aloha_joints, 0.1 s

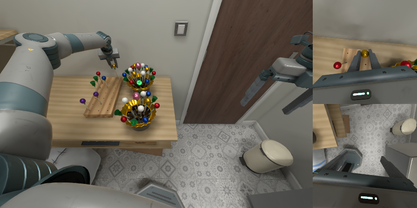R joints 123 53 -108 118 111 -89 62, 504 -280 326, 0 0 -100, 0 -100 0, 128. L joints 98 44 -117 54 89 -56 44, 832 574 165, 39 22 -89, 50 -87 0, 30. Torso joints 770. Base. Camera 132 23 643, 64 19 -75, 28 -96 0
[1.718, 0.774, -2.049, 0.939, 1.558, -0.969, 0.764, 0.24, 2.151, 0.928, -1.888, 2.065, 1.938, -1.547, 1.079, 1.00, 0.770, 0.000, 0.000, 0.000]

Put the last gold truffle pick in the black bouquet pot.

[1.792, 0.794, -2.033, 0.981, 1.549, -1.045, 0.762, 0.23, 2.151, 0.929, -1.888, 2.067, 1.938, -1.547, 1.080, 1.00, 0.770, 0.000, 0.000, 0.000]
